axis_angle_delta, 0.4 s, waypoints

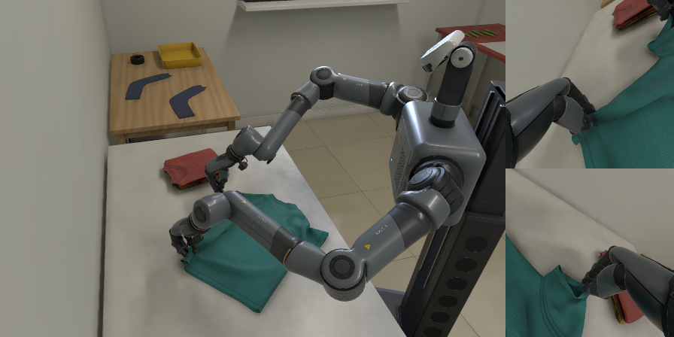R 680 -19 834, -1 -1 -100, 100 6 -1, 0, tips 16 38 125, 24 51 125, 6 50 126, -13 47 121. L 687 246 816, -5 2 -100, -94 33 6, 0, tips 16 -34 124, 24 -49 124, 6 -49 125, -13 -48 121. Base. Camera 368 1000 1671, 15 -80 -58, -98 -20 2

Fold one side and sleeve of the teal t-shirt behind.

right position: -2.6 0.9 2.0; rotation: 0.02 -0.03 -1.00 6.7; gripper: 0.0; thumb: 0.3 1.9 -0.6; index: -0.1 -1.0 -0.4; middle: 0.0 -0.5 -0.3; ring: 0.0 0.0 0.0
left position: -0.7 0.2 0.2; rotation: -0.37 -0.93 0.01 1.8; thumb: 0.1 -1.6 -0.5; index: -0.1 0.7 -0.3; middle: 0.0 0.4 -0.2; ring: 0.0 0.0 0.0
base: 0.0 0.0 0.0
